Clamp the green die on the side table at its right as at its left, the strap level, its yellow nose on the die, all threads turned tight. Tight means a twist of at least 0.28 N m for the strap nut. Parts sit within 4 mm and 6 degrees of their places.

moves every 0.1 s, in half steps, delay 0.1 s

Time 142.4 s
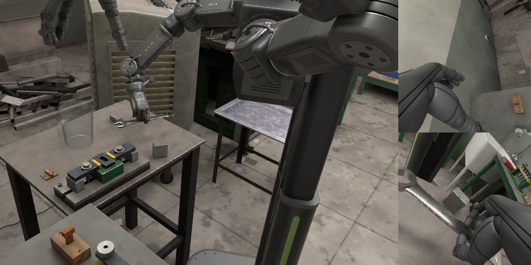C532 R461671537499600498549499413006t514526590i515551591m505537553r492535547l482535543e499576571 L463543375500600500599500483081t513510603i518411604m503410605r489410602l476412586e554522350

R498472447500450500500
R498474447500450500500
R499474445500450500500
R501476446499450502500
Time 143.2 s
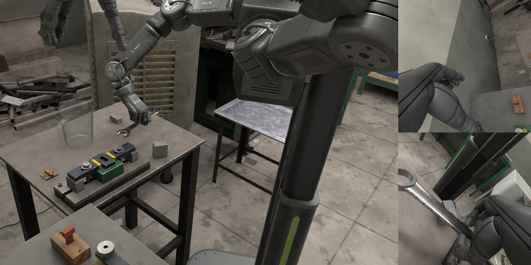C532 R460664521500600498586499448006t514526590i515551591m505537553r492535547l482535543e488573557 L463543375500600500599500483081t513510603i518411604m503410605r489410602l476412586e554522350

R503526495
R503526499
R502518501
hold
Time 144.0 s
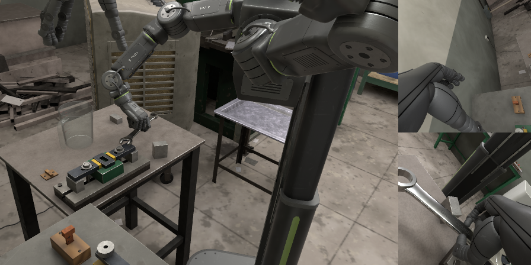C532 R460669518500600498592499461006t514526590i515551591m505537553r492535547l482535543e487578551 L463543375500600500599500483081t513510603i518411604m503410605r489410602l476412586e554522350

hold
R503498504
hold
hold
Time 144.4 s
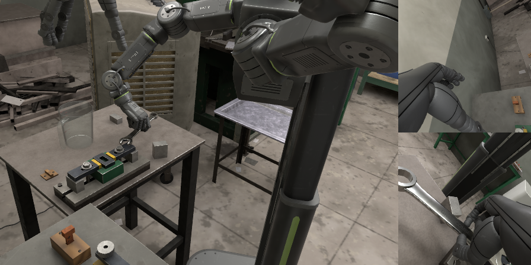C532 R460669518500600498592499461006t514526590i515551591m505537553r492535547l482535543e487578551 L463543375500600500599500483081t513510603i518411604m503410605r489410602l476412586e554522350

R504498502
hold
hold
hold
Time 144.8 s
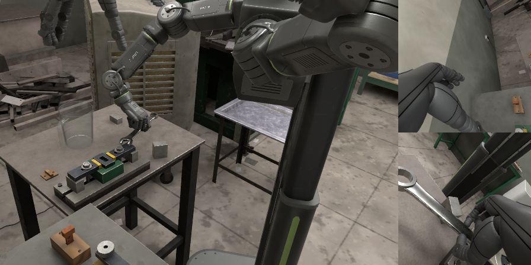C532 R460669518500600498592499461006t514526590i515551591m505537553r492535547l482535543e487578551 L463543375500600500599500483081t513510603i518411604m503410605r489410602l476412586e554522350

R500498500
R498500499
R496500498
R496500500
R496500498
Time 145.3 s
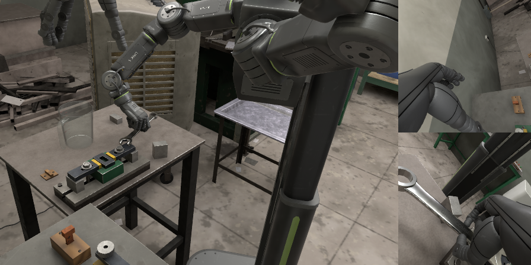C532 R460670518500600498592499461006t514526590i515551591m505537553r492535547l482535543e487578551 L463543375500600500599500483081t513510603i518411604m503410605r489410602l476412586e554522350

R496500498
R498500499
hold
hold
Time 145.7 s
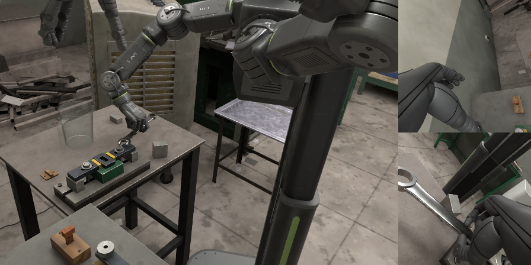C532 R459670518500600498592499461006t514526590i515551591m505537553r492535547l482535543e486579550 L463543375500600500599500483081t513510603i518411604m503410605r489410602l476412586e554522350

hold
R500498500
R497498501
R496498498501500498500
R496498495
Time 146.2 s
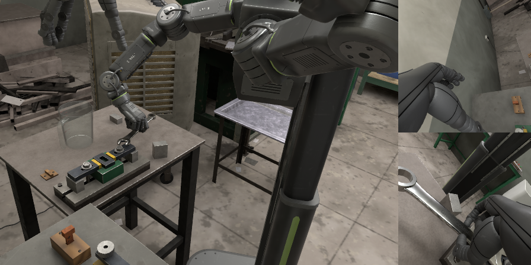C532 R458670517500600498592499461006t514526590i515551591m505537553r492535547l482535543e486579549 L463543375500600500599500483081t513510603i518411604m503410605r489410602l476412586e554522350

R496498494
R498498495
R501498494
R505498494
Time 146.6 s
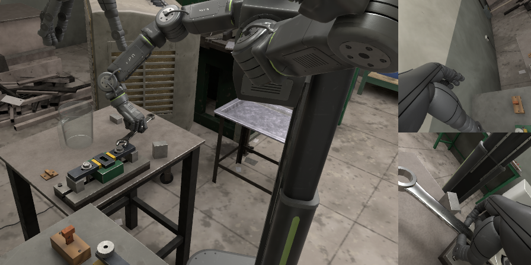C532 R457670516501600499592499461006t514526590i515551591m505537553r492535547l482535543e486580547 L463543375500600500599500483081t513510603i518411604m503410605r489410602l476412586e554522350

R512498495499502502500
R517498493499508502500
R522498491500518500500
R528498485500528500500
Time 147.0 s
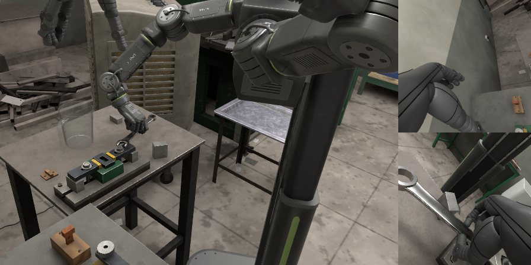C532 R459670515500600498591499459006t514526590i515551591m505537553r492535547l482535543e486579548 L463543375500600500599500483081t513510603i518411604m503410605r489410602l476412586e554522350

R532496482500536500500e509486531
R532496481500538500500
R531496480500540500500
R532498478500540500500
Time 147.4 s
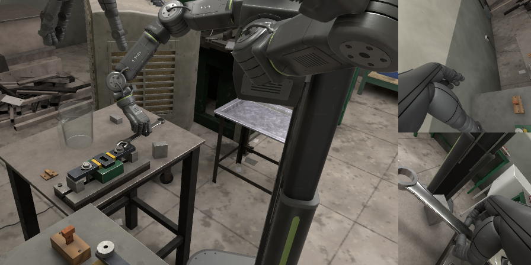C532 R463670513500600499584499445006t515526590i515551591m505537553r492535547l482535543e487577553 L463543375500600500599500483081t513510603i518411604m503410605r489410602l476412586e554522350

R531498475497540501500
R528498476497538501500
R522498480498532499500
R515498483500524500500
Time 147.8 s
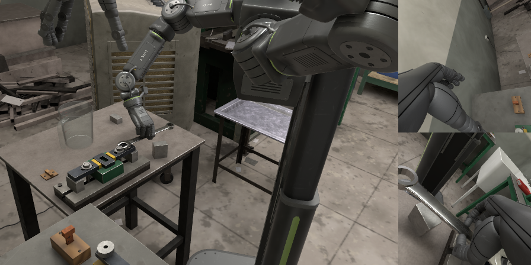C532 R468670508499600499568499426006t515526590i515551591m505537553r492535547l482535543e490576558 L463543375500600500599500483081t513510603i518411604m503410605r489410602l476412586e554522350

R510498489500514500500
R505498494
hold
hold
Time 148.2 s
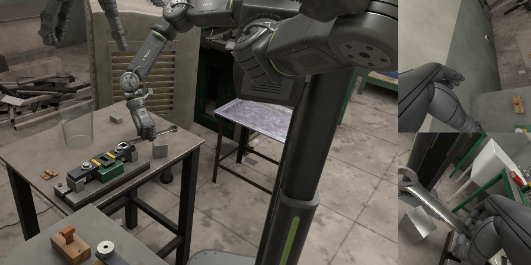C532 R469670506500600499561499421006t515526590i515551591m505537553r492535547l482535543e491575560 L463543375500600500599500483081t513510603i518411604m503410605r489410602l476412586e554522350

hold
R501498498
R499498497499500502500
R497498496499498502500
R496498498
R498498495500500500500
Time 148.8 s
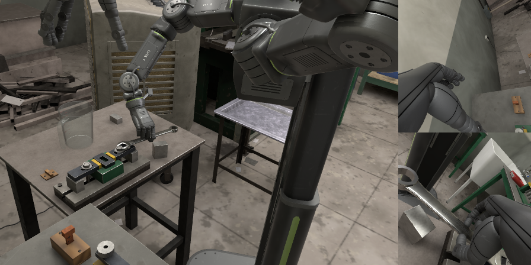C532 R469670506499600498561499421006t515526590i515551591m505537553r492535547l482535543e491575560 L463543375500600500599500483081t513510603i518411604m503410605r489410602l476412586e554522350

R501498494500504500500
R500498496500500500500
R498498499500496500500
R497498496500500500500
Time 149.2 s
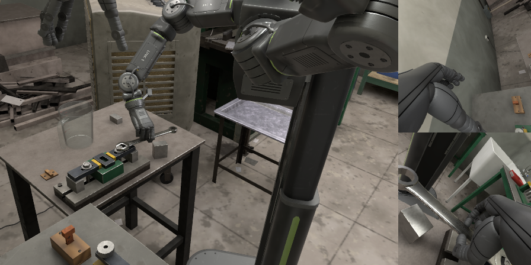C532 R468670505499600498561499421006t515526590i515551591m505537553r492535547l482535543e490576559 L463543375500600500599500483081t513510603i518411604m503410605r489410602l476412586e554522350

R501498494500504500500
R501498494500502500500
R498498499499498502500
R499498497499500502500
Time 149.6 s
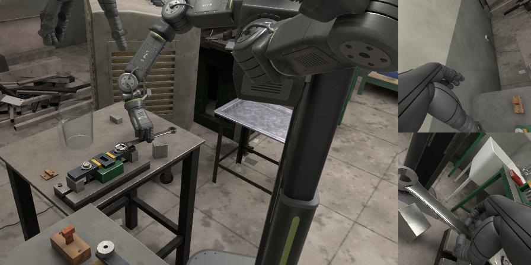C532 R467670504499600499561499420006t515526590i515551591m505537553r492535547l482535543e490576558 L463543375500600500599500483081t513510603i518411604m503410605r489410602l476412586e554522350

R504498493500506500500
R510498489500514500500
R514498487500522500500
R516498481500528500500
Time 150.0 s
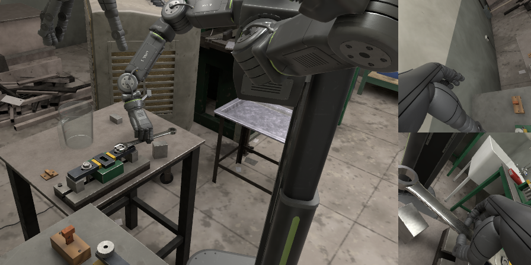C532 R467670503499600499559499419006t515526590i515551591m505537553r492535547l482535543e490576558 L463543375500600500599500483081t513510603i518411604m503410605r489410602l476412586e554522350

R517498475500534500500
R519498472500538500500
R517498471499542502500
R516498470497542501500
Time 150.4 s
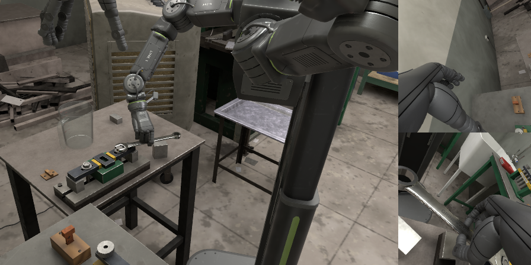C532 R469670500499600499547500412006t515526590i515551591m505537553r492535547l482535543e491575560 L463543375500600500599500483081t513510603i518411604m503410605r489410602l476412586e554522350

R514498469498542499500
R512498468498542499500
R511496465500542500500
R509496464500542500500
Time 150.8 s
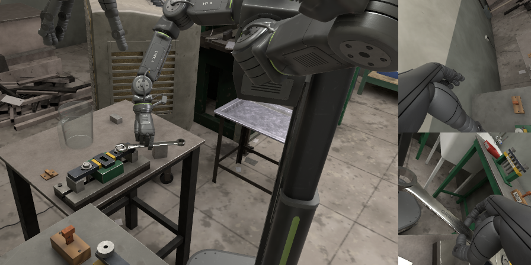C532 R471670495499600499522499403006t515526590i515551591m505537553r492535547l482535543e490573561 L463543375500600500599500483081t513510603i518411604m503410605r489410602l476412586e554522350

R506496462500542500500
R503498463500540500500
R502498465499540502500
R500498464499540502500
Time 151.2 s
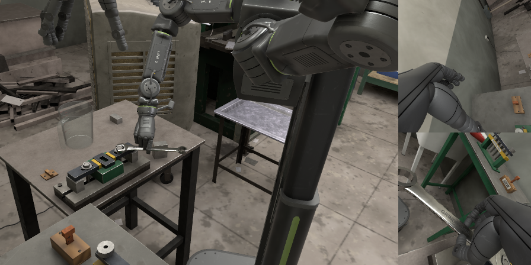C532 R472670489499600499499499400006t514526590i515551591m505537553r492535547l482535543e487569556 L463543375500600500599500483081t513510603i518411604m503410605r489410602l476412586e554522350

R498496465499542502500e475480451
R496496464500542500500e480490456
R494498468500540500500
R494498472502536501500
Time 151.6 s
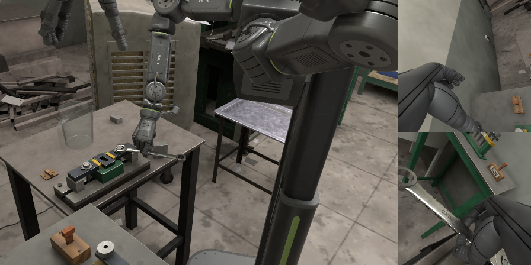C532 R472670485498600499480498402006t514526590i515551591m505537553r492535547l482535543e483566549 L463543375500600500599500483081t513510603i518411604m503410605r489410602l476412586e554522350

R493498478502528501500
R497498485502518501500
hold
hold
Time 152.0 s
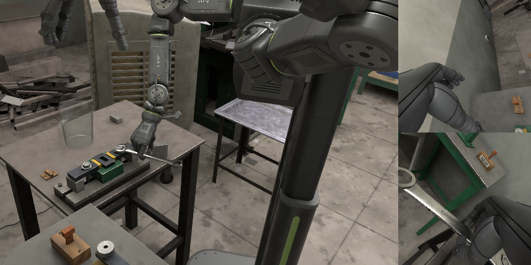C532 R471670481498600500461499408006t514526590i515551591m505537553r492535547l482535543e482566545 L463543375500600500599500483081t513510603i518411604m503410605r489410602l476412586e554522350

hold
hold
R502496501500492500500
R504496506500486500500
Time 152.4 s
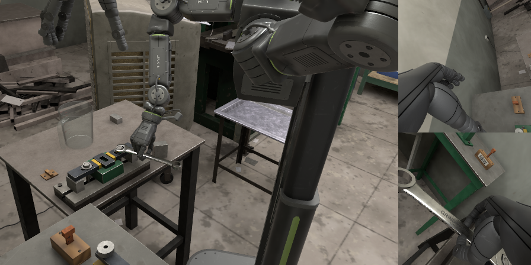C532 R471670480498600500459499409006t514526590i515551591m505537553r492535547l482535543e481566544 L463543375500600500599500483081t513510603i518411604m503410605r489410602l476412586e554522350

R504498509500484500500
R504498509500486500500
hold
hold
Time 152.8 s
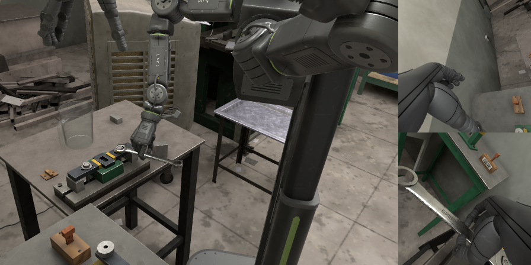C532 R471670481499600500465499406006t514526590i515551591m505537553r492535547l482535543e482566546 L463543375500600500599500483081t513510603i518411604m503410605r489410602l476412586e554522350

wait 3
R504498502
R505498503
R507498504499496502500
R508498506499494502500
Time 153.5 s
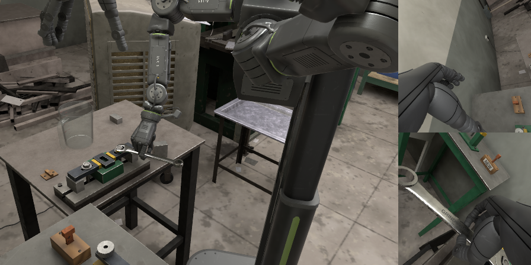C532 R471670481499600500467499406006t515526590i515551591m505537553r492535547l482535543e482566546 L463543375500600500599500483081t513510603i518411604m503410605r489410602l476412586e554522350

R509498505
R508498502500498500500
R506498496500504500500
R505498494500508500500
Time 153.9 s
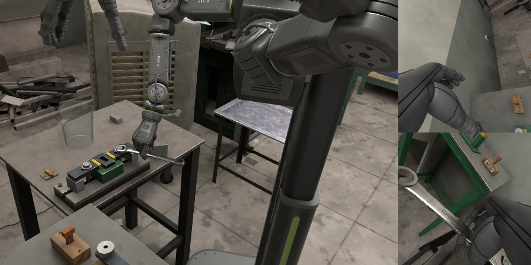C532 R472670482498600499469499405006t514526590i515551591m505537553r492535547l482535543e483566548 L463543375500600500599500483081t513510603i518411604m503410605r489410602l476412586e554522350

R506498492500510500500
R507498495
R509498500500502500500
R511498505500496500500
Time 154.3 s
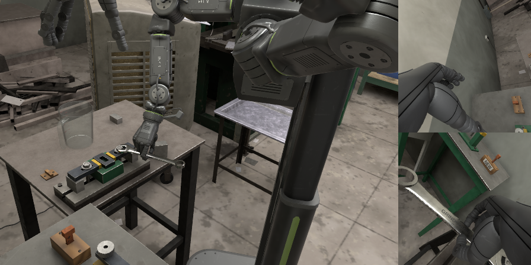C532 R473670481498600500465499406006t514526590i515551591m505537553r492535547l482535543e482566546 L463543375500600500599500483081t513510603i518411604m503410605r489410602l476412586e554522350

R512498508500492500500
R512496508500490500500
R511496505500494500500
R509498500500500500500
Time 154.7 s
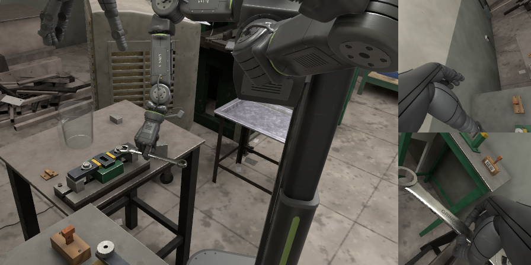C532 R474670481498600500468499405006t514526590i515551591m505537553r492535547l482535543e482566547 L463543375500600500599500483081t513510603i518411604m503410605r489410602l476412586e554522350

R507498499500504500500
hold
hold
R502498501
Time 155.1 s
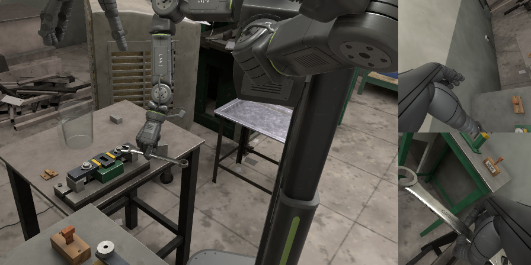C532 R475670481499600500468499405006t514526590i515551591m505537553r492535547l482535543e482566547 L463543375500600500599500483081t513510603i518411604m503410605r489410602l476412586e554522350

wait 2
R513498500e504506506
R525496499
R525480504
R515466514500502500500
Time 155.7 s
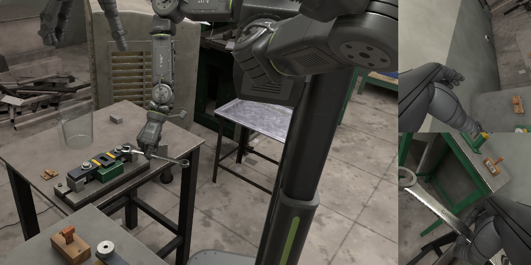C532 R476670481499600500467499406006t514526590i515551591m505537553r492535547l482535543e483566548 L463543375500600500599500483081t513510603i518411604m503410605r489410602l476412586e554522350

R501468546500506500500
R491484579500510500500e538492580
R485504612500512500500e557510603
R482518630500514500500e571522611
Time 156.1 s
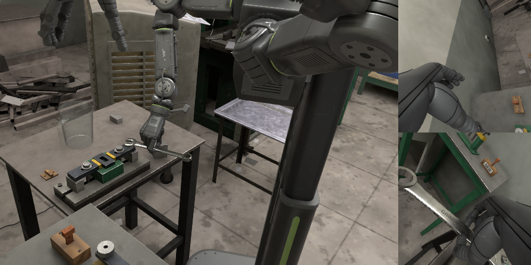C532 R477666486498600500465499406006t514526590i515551591m505537553r492535547l482535543e485563553 L463543375500600500599500483081t513510603i518411604m503410605r489410602l476412586e554522350

R480524640500514500500e580524606
R481528643500514500500e585524598
R481528643500516500500e589526589
R479528642500516500500
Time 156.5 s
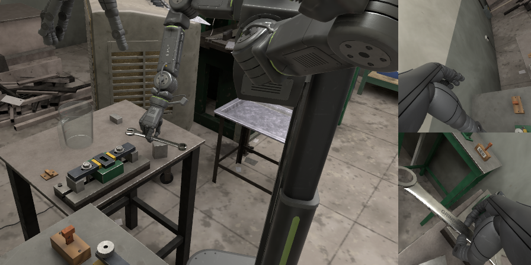C532 R474670507498600500458499409006t514526590i515551591m505537553r492535547l482535543e497566571 L463543375500600500599500483081t513510603i518411604m503410605r489410602l476412586e554522350

R479528642500516500500
R479528642500516500500e586534556
R480528645502516501500e584540546
R481530646502516501500e575540534
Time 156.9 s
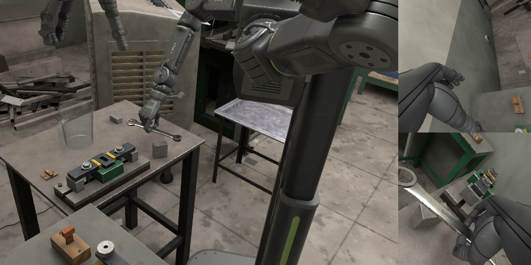C532 R470674529499600499450499413006t514526590i515551591m505537553r492535547l482535543e511571582 L463543375500600500599500483081t513510603i518411604m503410605r489410602l476412586e554522350

R481528646502516501500
R482530644502516501500
R480530640502516501500
R481536634502516501500
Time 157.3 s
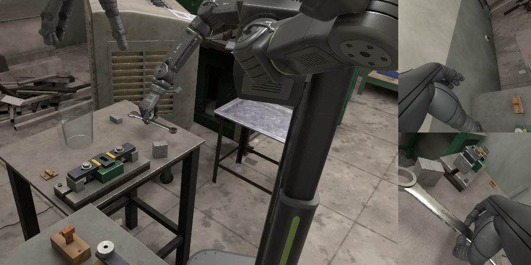C532 R467678549499600500444499417006t514526590i515551591m505537553r492535547l482535543e522578587 L463543375500600500599500483081t513510603i518411604m503410605r489410602l476412586e554522350

R485550607502514501500
R490560576501512503500
R494560542t502522486i504481488r499501499
R497550519
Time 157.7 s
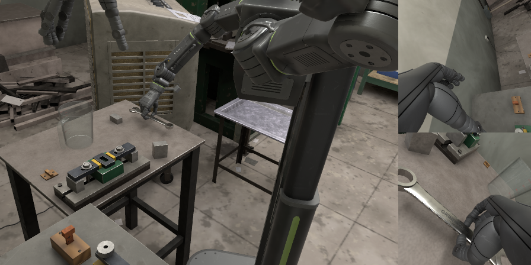C532 R463686571499600500437499422006t514526590i515551591m505537553r492535547l482535543e523586585 L463543375500600500599500483081t513510603i518411604m503410605r489410602l476412586e554522350

R500536504502502501500
R500526500
R501514498
hold
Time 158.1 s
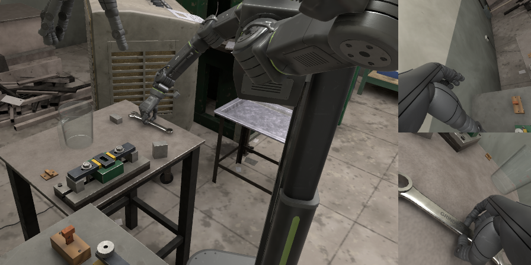C532 R463693573498600500436499424005t512527590i515552591m505537553r491536547l481535542e522593580 L463543375500600500599500483081t513510603i518411604m503410605r489410602l476412586e554522350

hold
hold
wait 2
Rt503511494i502488494
R503500499500498500500t501500500i500499500
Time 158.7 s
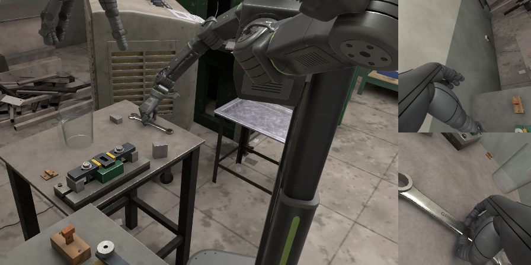C532 R463695573498600501435499424005t512527590i515552591m505537553r491536547l481535542e521594579 L463543375500600500599500483081t513510603i518411604m503410605r489410602l476412586e554522350

Rt500499500i500501500
Rt499498500i500501500
Rt499498499i500501500
R500498500t500498499i500502500
R500488500500502500500t500492500i499509500m500499504r500499503l500499503
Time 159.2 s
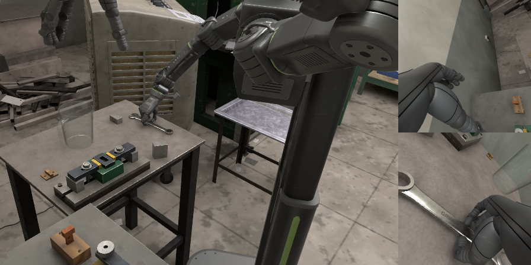C532 R463695573498600500436499423009t512524590i515554591m505537553r491536547l481535542e521594579 L463543375500600500599500483081t513510603i518411604m503410605r489410602l476412586e554522350

R500472500t501490501i499511500m500499506
R502454501t501494501i499507500m500499507r500498506l501499505
R503440499i499502500m500500505r500499503
R503426499t501501500i500499500m500500503l500500502
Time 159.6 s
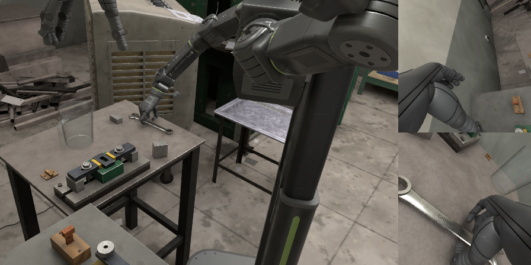C532 R463691573498600501435499424022t513515591i514564591m505536558r491535550l481534546e522591581 L463543375500600500599500483081t513510603i518411604m503410605r489410602l476412586e554522350

R503418499i500499500m500501502r500500502l500500501
R503424499r500499502l500500501
R502438501m500500501r500500502
R503460499r500500502l500500501
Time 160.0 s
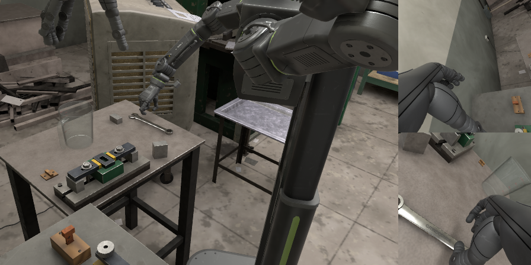C532 R463680573498600501435499424022t513516591i514563591m505537562r491534554l482534548e525581588 L463543375500600500599500483081t513510603i518411604m503410605r489410602l476412586e554522350

hold
hold
Rl501500501
hold
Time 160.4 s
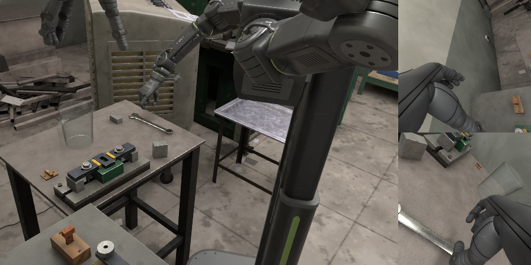C532 R463675573498600501435499424021t514516591i514563591m505536562r491534555l481534549e527577589 L463543375500600500599500483081t513510603i518411604m503410605r489410602l476412586e554522350

hold
Rl500499500
hold
R501500498
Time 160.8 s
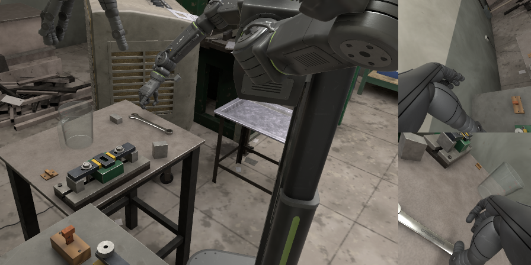C532 R463675573498600500435499424021t514516591i514563591m505536562r491534556l482533550e527577589 L463543375500600500599500483081t513510603i518411604m503410605r489410602l476412586e554522350

hold
hold
hold
hold
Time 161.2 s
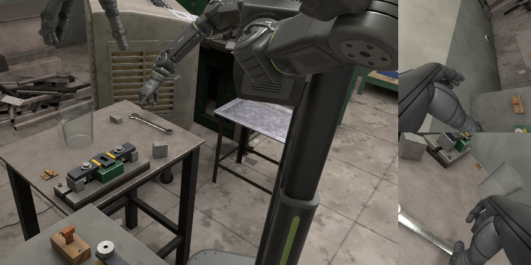C532 R463675573498600500435499424021t514516591i514563591m505536562r491534556l482533550e527577589 L463543375500600500599500483081t513510603i518411604m503410605r489410602l476412586e554522350

done
